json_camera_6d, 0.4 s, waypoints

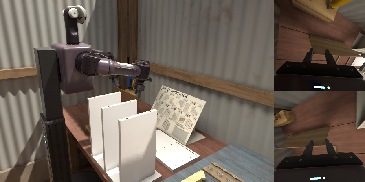R 3 29 1653, -15 78 61, 37 62 -69, 41. L -189 -54 1903, 28 96 5, 69 -16 -71, 41. Base. Camera 711, 1 -95 -31
{"right": {"position": [0.003, 0.029, 1.653], "rotation": [0.916, -0.124, 0.381, 0.371, 0.620, -0.692], "gripper": 0.041}, "left": {"position": [-0.189, -0.054, 1.903], "rotation": [0.668, -0.231, 0.707, 0.690, -0.164, -0.705], "gripper": 0.041}, "base": [0.000, 0.000, 0.000]}

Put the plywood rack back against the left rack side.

{"right": {"position": [0.022, 0.019, 1.673], "rotation": [0.885, -0.141, 0.443, 0.424, 0.637, -0.644], "gripper": 0.040}, "left": {"position": [-0.160, -0.062, 1.916], "rotation": [0.668, -0.230, 0.708, 0.681, -0.195, -0.706], "gripper": 0.040}, "base": [0.000, 0.000, 0.000]}
